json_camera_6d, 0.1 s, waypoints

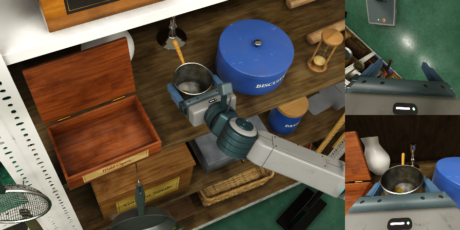R 44 -81 1006, -44 -62 65, 89 -35 27, 93. L -125 674 309, -5 53 85, -35 79 -51, 110. Camera 905, 5 -53 -85
{"right": {"position": [0.044, -0.081, 1.006], "rotation": [-0.060, -0.700, -0.712, 0.895, -0.354, 0.273], "gripper": 0.093}, "left": {"position": [-0.125, 0.674, 0.309], "rotation": [0.936, 0.320, -0.148, -0.350, 0.786, -0.509], "gripper": 0.110}}

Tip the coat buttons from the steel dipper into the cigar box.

{"right": {"position": [0.056, -0.068, 0.978], "rotation": [-0.070, -0.702, -0.709, 0.899, -0.353, 0.260], "gripper": 0.083}, "left": {"position": [-0.125, 0.675, 0.309], "rotation": [0.936, 0.321, -0.147, -0.350, 0.787, -0.509], "gripper": 0.110}}
